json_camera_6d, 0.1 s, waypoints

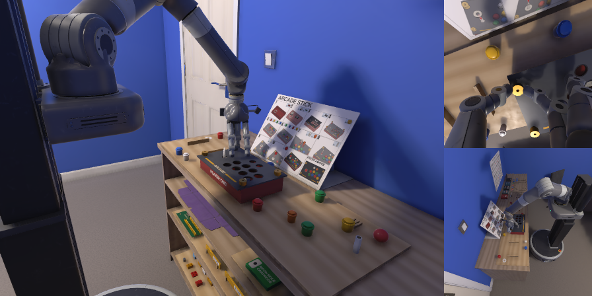R 55 -18 1101, -1 93 36, 13 36 -92, 19, tips 0 -23 176, 30 99 175, 0 20 178, -30 97 176. Base. Camera 477, 1 -93 -36
{"arm": {"position": [0.055, -0.018, 1.101], "rotation": [0.991, -0.042, 0.125, 0.132, 0.360, -0.924], "gripper": 0.019, "thumb": [0.000, -0.023, 0.176], "index": [0.030, 0.099, 0.175], "middle": [0.000, 0.020, 0.178], "ring": [-0.030, 0.097, 0.176]}, "base": [0.000, 0.000, 0.000]}

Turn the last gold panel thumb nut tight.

{"arm": {"position": [0.055, -0.018, 1.101], "rotation": [0.991, -0.042, 0.131, 0.137, 0.360, -0.923], "gripper": 0.024, "thumb": [0.000, -0.026, 0.176], "index": [0.030, 0.099, 0.175], "middle": [0.000, 0.023, 0.178], "ring": [-0.030, 0.097, 0.176]}, "base": [0.000, 0.000, 0.000]}
